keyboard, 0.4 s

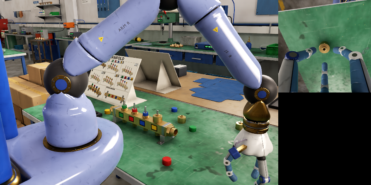R 283 431 568, -1 100 0, -16 0 99, 53, tips 0 -34 146, 30 17 147, -30 17 147. Base. Camera 506, -1 30 95, 100 3 0

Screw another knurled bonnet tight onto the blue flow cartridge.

> f6 q4 x1
